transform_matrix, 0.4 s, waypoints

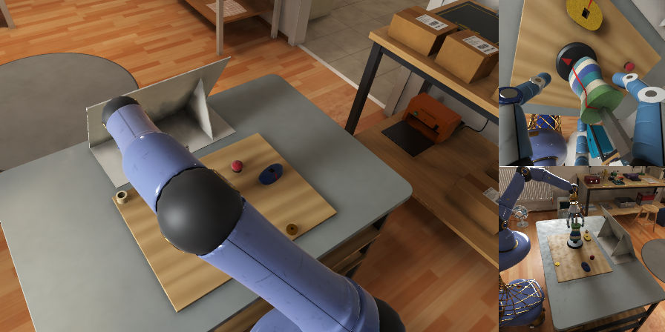R 552 -86 170, -11 -31 -95, -31 -89 33, 103, tips 0 -60 146, 51 30 147, -52 30 147. Base. Camera 116 278 861, 37 -56 -74, -79 -61 6
matrix: 0.945 -0.309 -0.111 0.552 -0.328 -0.894 -0.307 -0.086 -0.004 0.326 -0.945 0.170; gripper: 0.103; thumb: 0.000 -0.060 0.146; index: 0.051 0.030 0.147; middle: -0.052 0.030 0.147
base: 0.000 0.000 0.000

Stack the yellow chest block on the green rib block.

matrix: 0.946 -0.313 -0.084 0.570 -0.323 -0.903 -0.282 -0.059 0.012 0.294 -0.956 0.167; thumb: 0.000 -0.058 0.146; index: 0.052 0.030 0.147; middle: -0.051 0.029 0.147
